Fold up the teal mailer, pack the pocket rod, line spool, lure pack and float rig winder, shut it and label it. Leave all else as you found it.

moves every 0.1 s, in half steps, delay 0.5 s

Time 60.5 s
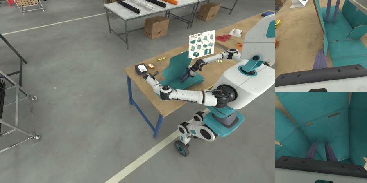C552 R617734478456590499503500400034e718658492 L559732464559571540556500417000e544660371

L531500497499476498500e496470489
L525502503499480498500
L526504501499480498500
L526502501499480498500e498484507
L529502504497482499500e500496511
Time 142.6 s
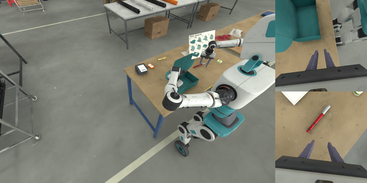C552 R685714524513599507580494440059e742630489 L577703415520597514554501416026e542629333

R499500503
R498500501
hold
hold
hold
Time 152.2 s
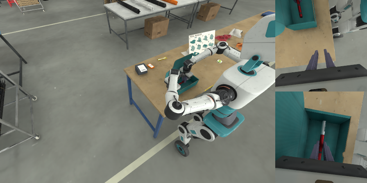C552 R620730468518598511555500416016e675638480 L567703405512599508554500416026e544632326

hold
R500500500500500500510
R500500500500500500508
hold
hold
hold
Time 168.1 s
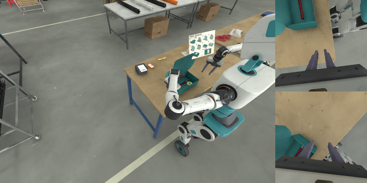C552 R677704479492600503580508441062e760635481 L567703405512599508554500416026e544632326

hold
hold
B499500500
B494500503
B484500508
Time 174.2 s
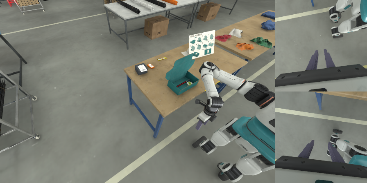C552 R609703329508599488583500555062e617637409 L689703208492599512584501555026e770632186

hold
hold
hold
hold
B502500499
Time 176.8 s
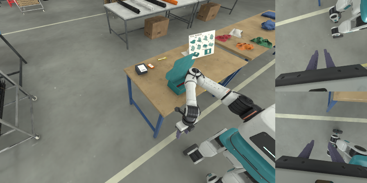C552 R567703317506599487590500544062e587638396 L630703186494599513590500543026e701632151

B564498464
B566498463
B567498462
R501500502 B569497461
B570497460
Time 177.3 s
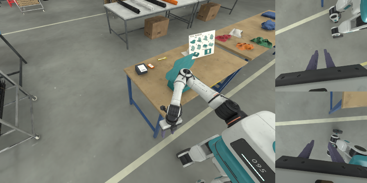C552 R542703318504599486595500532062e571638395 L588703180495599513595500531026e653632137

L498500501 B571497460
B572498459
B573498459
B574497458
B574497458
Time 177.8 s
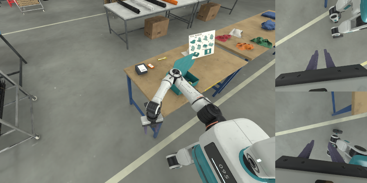C552 R513703324502599486598500518062e553638396 L538703181497599514599500517026e595632128

B574497458
B575497458
B575497458
B575497458
B574497458
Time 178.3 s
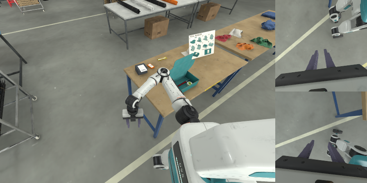C552 R483703335500599486600500502062e534638399 L484703190500599514600500501026e532632129

B574497458
B574497458
B573498459
B572498459
B571497460
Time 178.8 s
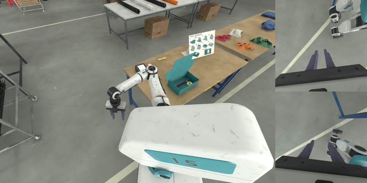C552 R454703351498599486599500485062e515638406 L432703208502599514599500484026e469632139

B570497461
B568498461
B567498462
B565498463
B564498464
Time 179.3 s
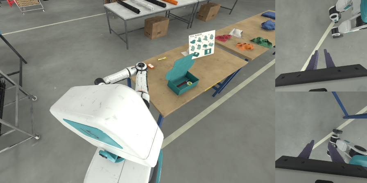C552 R429703371496599486595500470062e498638416 L384703233504599513595500469026e410632160

B562498465
B560498466
B558498467
R500500500 B556498469
B553498470
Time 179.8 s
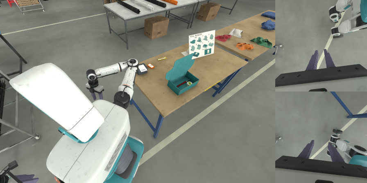C552 R409703393494599487590500456062e483638427 L344703263506599513589500455026e360632186

B551499471
B548499472
B546499474
B543499476
B540499478
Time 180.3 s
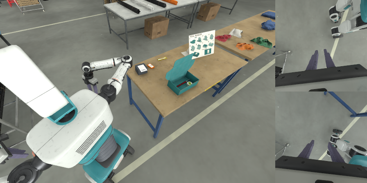C552 R394703415492599488583500445062e473638438 L313703294508599512583500444026e320632215

B537499479
B535500480
B532500482
R497500499 L499500498 B528500484
L501500497 B524499486
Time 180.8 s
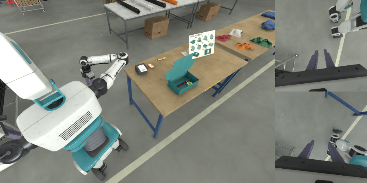C552 R385703433491599489577500437062e465638448 L292703320509599511577500436026e291632241

B521499488
B519500490
B516500491
B512500493
B508500495
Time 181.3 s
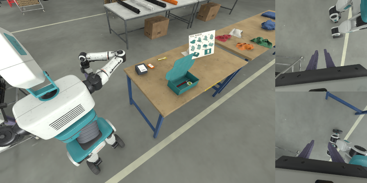C552 R379703445490599490573500431062e461637455 L279703340510599510572500431026e274632259

B505500498
hold
hold
hold
hold
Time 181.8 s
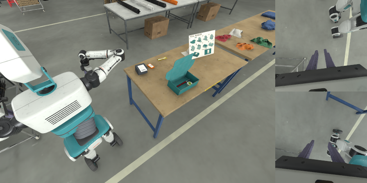C552 R377703452490599490570500429062e459637458 L273703350510599510570500428026e266632269

hold
hold
B502500499
B505500496
B510500493
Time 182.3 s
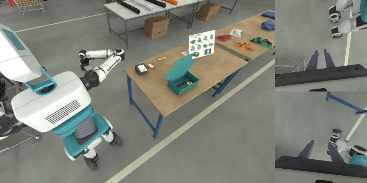C552 R377703452490599490570500429062e459637458 L273703351510599510570500428026e266632269

B514500491
B517500489
B520500487
B524499484
B527499481
B531499479
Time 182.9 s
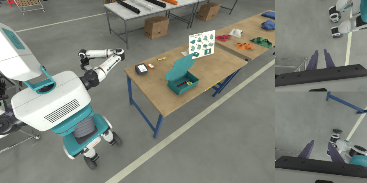C552 R376703455490599490569500427062e458637460 L270703356510599510568500427026e261632274

B534500477
B537500475
B541499473
L501500502 B544498471
B547498468
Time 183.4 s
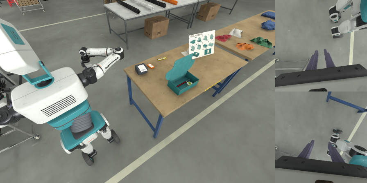C552 R374703466489599491564500423062e456637465 L262703373511599509563500423026e248632292

B549499466
R502500499 B552499465
B555498464
B557498462
B559498460
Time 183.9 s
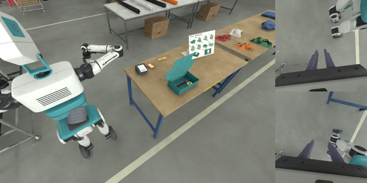C552 R373703484488599492555500417062e454637474 L251703404512599508554500416026e228632325

B562497458
B564497457
B565497456
B567497454
B569497453
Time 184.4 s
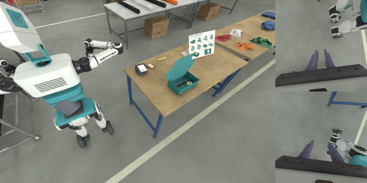C552 R374703507487599494543500410062e453638486 L242703446513599506542500409026e208632372

B570497453
B571497452
B572497451
B573497451
B574497450
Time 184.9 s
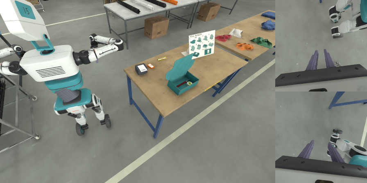C552 R380703535486599496526500403062e454638500 L239703498514599504525500403026e192632431

B574497450
B574496450
B575496450
B575497450
B574497450
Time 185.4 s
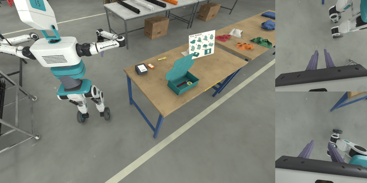C552 R391703564486599499507500400062e457638516 L246703554514599501507500400026e188632497

L500500500 B573497450
B573496450
B572496451
B571497452
B570498453
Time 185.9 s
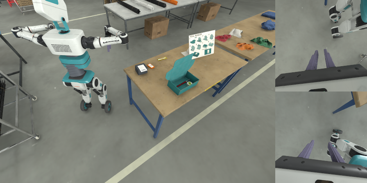C552 R408703591486599502488500401062e464638531 L264703610514599498487500401026e196632564

B569497454
B567497455
B565497456
B563498457
B562498458
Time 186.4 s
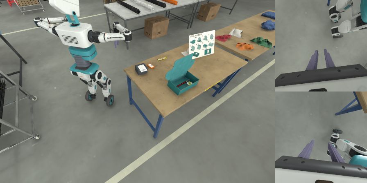C552 R430703613486599504470500405062e473638543 L292703659513599496469500405026e216632627

B560498460
B557498462
B554498463
B552498465
B549498467
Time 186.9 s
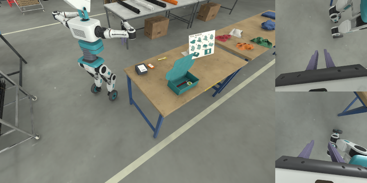C552 R453703630487599507454500411062e483638553 L324703698513599494453500412026e244632679

B546499469
R500500500 B544499470
B541499472
L500500500 B537499475
B534500478
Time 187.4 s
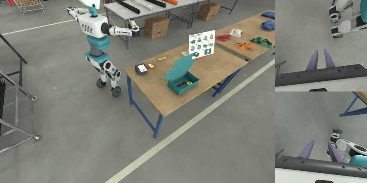C552 R473703640488599508442500419062e493638560 L356703725511599492441500419026e274632718

B530500480
B527499481
R500500500 L497500499 B524499484
R500500500 B520500486
B516500489
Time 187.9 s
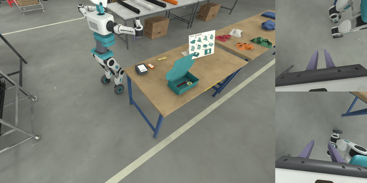C552 R489703646489599510434500425062e501638565 L381703743511599491433500426026e299632744

B513500491
B510500494
B506500496
hold
hold
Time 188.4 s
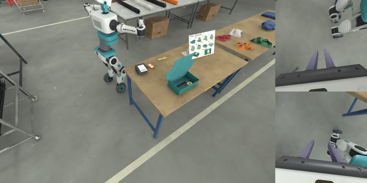C552 R499703649490599510429500429062e505638566 L396703751510599490429500430026e314632758

hold
hold
hold
B501500498
B503500494
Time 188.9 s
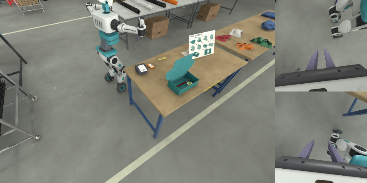C552 R501703649490599510429500430062e506637567 L399703753510599490428500431026e318632761

B505500488
B508500482
B511500476
B513500470
B515499465
R499500498 L502500499 B518499459
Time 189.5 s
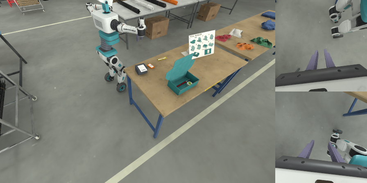C552 R501703648490599510428500431062e506638566 L401703754510599490427500432026e320632763

B520499454
B522499449
B525499445
B527499440
B528498436
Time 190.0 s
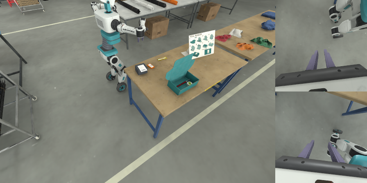C552 R507703640492599511420500439062e501638557 L419703756509599489420500440026e342632775

L502500499 B529498432
B531498429
R499500498 B532498426
B534498424
B535497421
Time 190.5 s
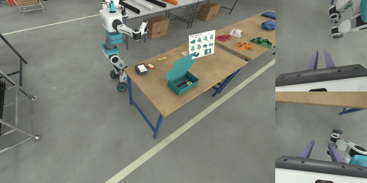C552 R514703624494599513409500458062e491638543 L453703756506599487409500458026e384632791

B535497419
B536497418
B536497417
B536497417
B536498417
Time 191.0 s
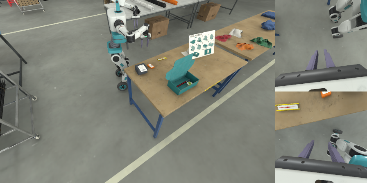C552 R518703599498599514401500485062e473638528 L497703743502599486401500486026e442632797

B537498417
B536497417
B536497419
B535497420
B534498422
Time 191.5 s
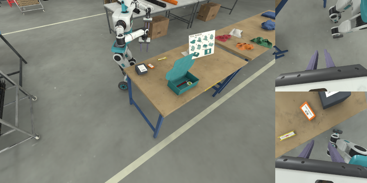C552 R515703572503599514401500517062e449638519 L540703715498599486402500518026e505632784

B532498425
B531498428
B530498431
B529498435
B527498439
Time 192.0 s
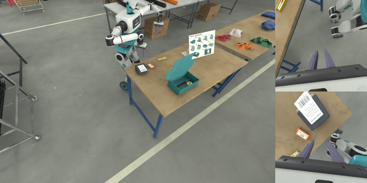C552 R503703548507599513412500547062e424638518 L572703676493599488412500548026e559632752

R500500500 B525499443
B523499448
B521499452
B519499457
R500500500 B516500463
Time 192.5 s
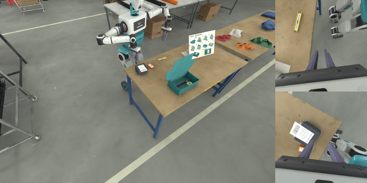C552 R487703531510599510427500569062e404638523 L588703636490599490428500569026e595632714

L501500502 B514500469
B511500474
B509500479
R500500500 B506500486
R502500499 L499500503 B504500492
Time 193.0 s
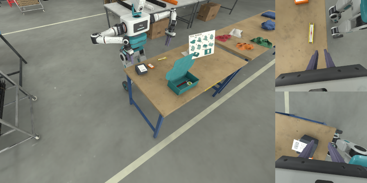C552 R474703522512599508441500581062e391638529 L593703606489599492442500582026e613632684

hold
hold
hold
hold
hold
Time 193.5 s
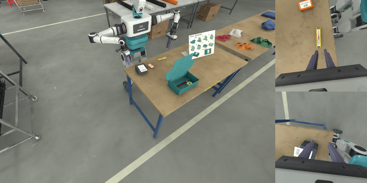C552 R468703519512599507448500585062e387638532 L593703594488599493449500586026e619632671

L475528479504506492540
L450556459508514486540
L440564450509518484540
L444558453507516485540
L464536473504510492521
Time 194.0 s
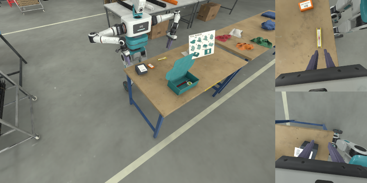C552 R468703519512599507448500586062e387638532 L593703593488599493449500586026e619632671

L488512490
L499502498498500501500
hold
hold
hold
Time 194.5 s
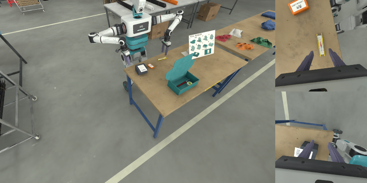C552 R468703518512599507448500586062e387638532 L580717583500600501461499592070e621625641

L494532500500504500500e497504480
L487564499500506500500e501528470
L489572498500504500500e506546476
L496564500
L500548500
L500532500
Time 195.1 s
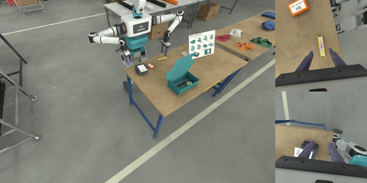C552 R468703519512599507448500586062e387638532 L580718582500600500461500592070e621625639

L500516500
hold
hold
hold
hold
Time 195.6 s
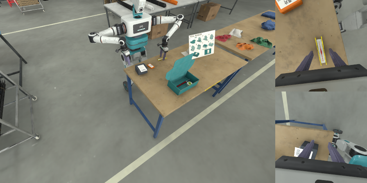C552 R468703518512599507448500586062e387637532 L578735582500600500463500593070e621634633

L500500500500502500460
L500500500500502500460
L500500500500500500460
L500500500500500500460
L500500500500500500460
L500500500500500500490
L500500500500500500470
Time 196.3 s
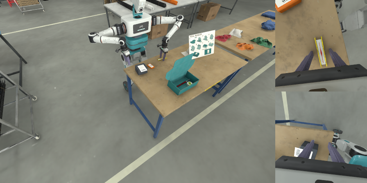C552 R468703519512599507448500586062e387637532 L578736582500600500464500593070e621635633

hold
L500488500
L500466500
L500442500
L500428500
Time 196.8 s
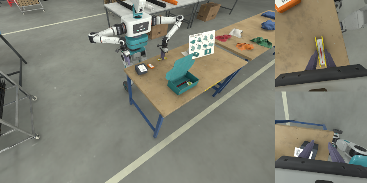C552 R468703518512599507448500586062e387637532 L578736582500600500464500593029e621635633

L500440500
L499472503
hold
hold
R544510515496498506540 L510490505499496503500
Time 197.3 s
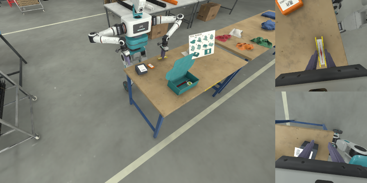C552 R468703519512599507448500586062e387637532 L578727582500600500464500593029e622630638

R591518532493496511540 L521476511498494505500
R611520539492494514540 L526474514498492505500
R608520538490496512540e644478429 L523474515498492505500
R606522537489496511540 L521472516498494505500e499500549
R606520537491496510524 L523472515498494505500e497496550
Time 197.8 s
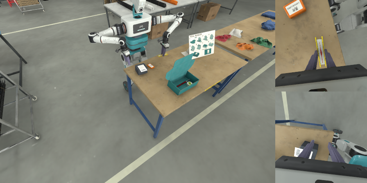C552 R469703519512599507449500586062e391637528 L578721583500600500464500593029e622629640

R606520537492494512500 L525474514498492505500
R608520536492494512500 L523474515498492505500
R608520538491496510500 L523472515498494505500
R606520537491496510500 L523474515500494504500
R605520535491494510500 L523474515500492504500
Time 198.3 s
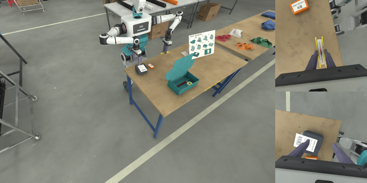C552 R499709529499600499444500583102e432632511 L584713587495600497457501590029e622629655

R600518533493494509500 L522474513498492505500
R562512522495496504500 L514484508
R520504507
R501500497499500498500
hold
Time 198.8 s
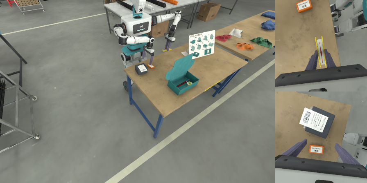C552 R528715540487599491441499581126e474634517 L591706591490599494451500587029e620632667

hold
hold
R499500498
R499500498
R499500498
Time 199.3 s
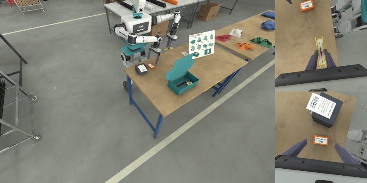C552 R539717544483598487439500579126e484636522 L593703592488599493449500586029e620633669

R499500498
hold
hold
R497532499
R495564498500502500500
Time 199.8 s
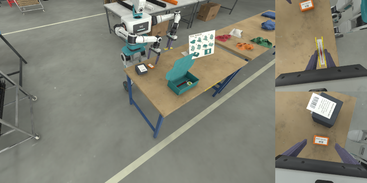C552 R539717544484598487439500579126e483636522 L593703592488599493449500586029e620633670

R492572496 L500500500
R494564496
R497548497
R497532499
R500516500
hold
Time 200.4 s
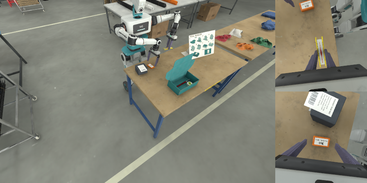C552 R538728543483598488440500580126e483641522 L593703592488599493449500586029e620633670

hold
hold
hold
hold
hold
